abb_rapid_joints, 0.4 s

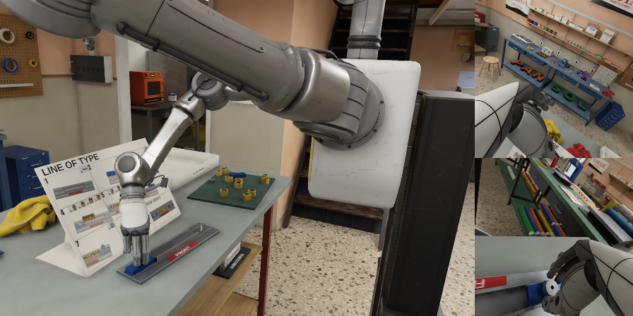R joints 90 14 -126 69 -7 39 69, 530 126 46, 1 0 -100, -58 82 0, 30, tips 15 28 134, 26 74 135, 6 74 136, -11 43 71. L joints 97 72 -51 117 -107 78 -49, 583 102 587, 44 -70 -57, -80 -59 11, 104, tips 9 10 133, 25 -112 135, 6 -113 135, -11 -113 131. Torso joints 837. Base. Camera 59 791 542, 30 -91 -27, -94 -33 4
T_ROB_R: MoveAbsJ [90.1,14.1,-125.8,69.0,-6.9,38.6,69.1], vmax, fine, tool0;
T_ROB_R: g_MoveTo 29.9;
T_ROB_R: Set_thumb [14.8,27.7,134.4];
T_ROB_R: Set_index [25.7,73.5,135.1];
T_ROB_R: Set_middle [6.4,74.1,135.7];
T_ROB_R: Set_ring [-10.6,43.3,71.1];
T_ROB_L: MoveAbsJ [96.9,71.6,-50.8,117.0,-107.2,78.5,-49.3], vmax, fine, tool0;
T_ROB_L: g_MoveTo 103.7;
T_ROB_L: Set_thumb [8.8,9.9,133.1];
T_ROB_L: Set_index [24.9,-112.5,134.8];
T_ROB_L: Set_middle [6.5,-112.5,135.3];
T_ROB_L: Set_ring [-11.4,-113.3,131.3];
Set_torso [836.7];
Set_base [0.0,0.0,0.0];

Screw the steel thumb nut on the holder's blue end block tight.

T_ROB_R: MoveAbsJ [85.3,-2.0,-123.2,34.4,-25.0,83.1,39.0], vmax, fine, tool0;
T_ROB_R: g_MoveTo 30.1;
T_ROB_R: Set_thumb [14.4,27.7,134.4];
T_ROB_R: Set_index [25.8,73.5,135.1];
T_ROB_R: Set_middle [6.4,74.0,135.7];
T_ROB_R: Set_ring [-10.6,43.3,71.2];
T_ROB_L: MoveAbsJ [96.8,71.6,-50.8,117.1,-107.3,78.5,-49.2], vmax, fine, tool0;
Set_base [0.0,0.1,0.0];
